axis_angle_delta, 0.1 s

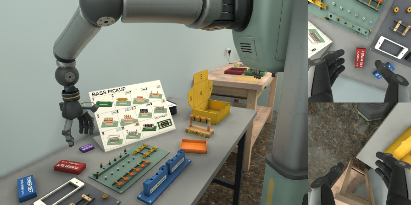R 525 -301 257, 0 0 -100, 8 100 0, 79, tips 0 -49 145, 23 48 147, 0 48 147, -23 48 147. L 178 711 157, 4 -2 -100, -90 44 -4, 75, tips 0 48 145, 23 -45 147, 0 -45 146, -23 -45 146. Base. Camera -596 543 516, 94 -15 -31, -17 -98 -4

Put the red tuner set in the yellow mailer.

right position: 0.0 -0.1 0.0; rotation: 0.91 0.19 -0.38 0.1; gripper: 8.0; thumb: 0.0 0.0 0.0; index: 0.0 0.0 0.0; middle: 0.0 0.0 0.0; ring: 0.0 0.0 0.0
left position: 0.6 1.7 -2.1; rotation: 0.84 0.41 0.35 0.1; gripper: 7.6; thumb: 0.0 0.0 0.0; index: 0.0 0.0 0.0; middle: 0.0 0.0 0.0; ring: 0.0 0.0 0.0
base: 0.0 0.0 0.0
